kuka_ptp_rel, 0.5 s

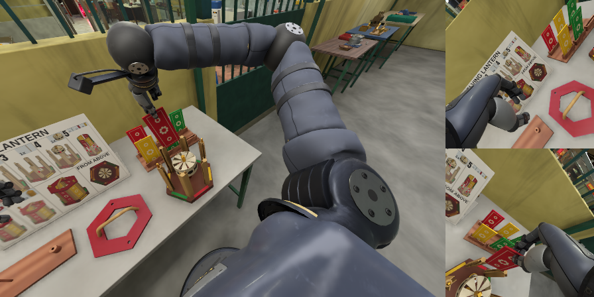R joints 113 40 -93 112 72 -89 71, 536 -145 324, 2 -12 -99, 100 -4 2, 0, tips 15 40 125, 24 54 126, 7 55 126, -10 43 56, -22 42 51. L joints 100 65 -85 121 78 -70 40, 500 220 272, -1 0 -100, -94 34 0, 24, tips 15 -27 124, 23 -66 126, 6 -66 125, -10 -40 66, -22 -39 59. Torso joints 646. Base. Camera 109 -52 595, 49 -44 -75, -66 -75 0

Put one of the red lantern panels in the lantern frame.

R: PTP_REL {A1 -2.09, A2 3.47, A3 0.16, A4 2.51, A5 -1.72, A6 2.97, A7 1.14}
L: PTP_REL {A1 0.04, A2 -0.14, A3 0.00, A4 0.01, A5 -0.04, A6 -0.10, A7 0.14}
